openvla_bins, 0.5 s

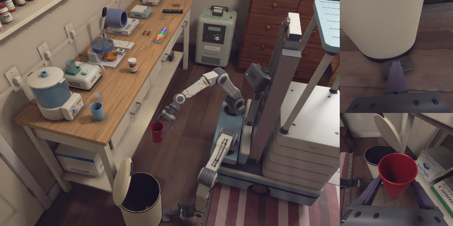R -78 118 1524, -55 83 -2, -75 -49 44, 72. L -19 659 1654, -81 29 51, 19 -69 70, 0. Camera 1668, -1 -71 -71

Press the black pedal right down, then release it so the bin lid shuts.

115 164 98 108 114 130 212 128 130 129 128 128 128 0
